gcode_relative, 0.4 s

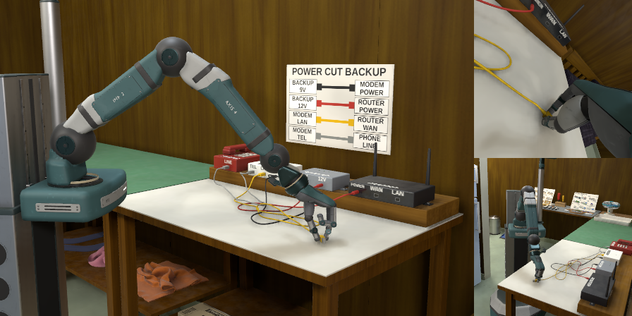R 700 32 16, 8 -15 -99, 97 24 4, 1, tips 16 35 125, 16 58 126, 7 44 68. Base. Camera 630 -1314 453, -11 98 -17, 99 11 -1

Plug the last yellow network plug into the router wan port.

G91 G1 X-1.1 Y1.7 Z0.2 A-14.7 B-2.8 C17.3 S0.0
